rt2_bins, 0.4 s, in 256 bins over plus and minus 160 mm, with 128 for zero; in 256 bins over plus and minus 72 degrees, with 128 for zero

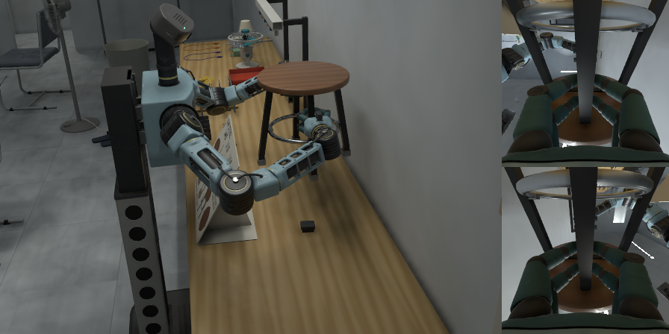R 485 -130 341, 4 100 0, -100 4 0, 12, tips 19 -15 128, 19 14 129, -19 14 129, -19 -14 129. L 494 118 341, -3 -100 0, 100 -3 0, 12, tips 19 15 129, 19 -14 129, -19 -14 129, -19 15 130. Base. Camera 78 -1751 1025, 11 88 -46, 99 -15 -5

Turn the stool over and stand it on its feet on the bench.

0 128 129 77 128 128 128 255 127 128 128 129 129 129 129 129 129 129 128 127 128 128 77 128 128 128 254 128 128 128 128 128 128 128 128 128 128 128 128 128 128 128
